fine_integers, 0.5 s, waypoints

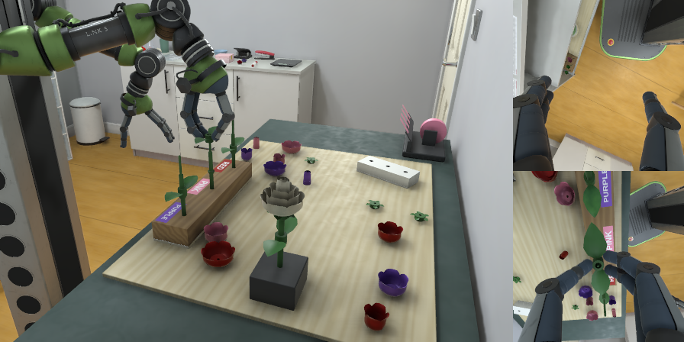R 380 -148 1024, 0 0 -100, -93 36 0, 15, tips 0 -16 145, 12 15 147, -12 15 146. L 140 221 868, 15 0 -99, -99 0 -15, 126, tips 0 75 145, 12 -74 147, -12 -74 147. Base. Camera 489 -948 1308, -1 91 -42, 100 1 0
38041,-14793,102385,17748,-25921,-21,1471,0,-1642,14503,1151,1529,14658,-1151,1550,14643,14035,22051,86813,-21412,21396,-1602,12610,0,7517,14543,1152,-7408,14654,-1151,-7408,14653,0,0,0

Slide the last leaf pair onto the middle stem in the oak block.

38032,-14772,99026,17592,-26060,-9,1080,0,-1432,14445,1152,1350,14613,-1151,1366,14597,14066,22058,86806,-21413,21399,-1588,12610,0,7519,14542,1152,-7410,14652,-1151,-7410,14652,-2,0,-4
